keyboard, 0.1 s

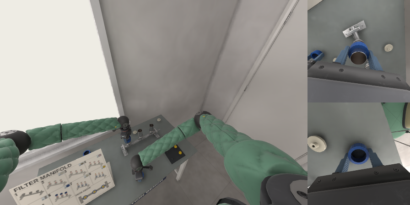R -102 891 301, 0 100 0, 19 0 -98, 54. L -224 768 530, 0 100 0, 10 0 99, 55. Base. Camera 1710, 0 59 81, 100 0 0

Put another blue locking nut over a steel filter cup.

R> a1 x10 L> a1 f8 x10
